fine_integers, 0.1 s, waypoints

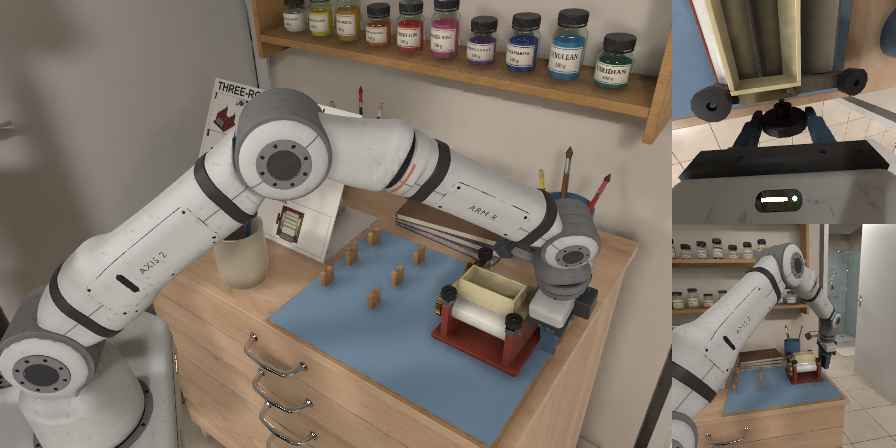R 753 -86 69, 22 15 -96, 79 56 27, 58. Camera 295 -613 722, 19 80 -57, 96 -27 -7
75312,-8597,6938,13742,26600,3628,5768

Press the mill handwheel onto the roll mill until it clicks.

74886,-7938,6939,13712,26670,3511,4770
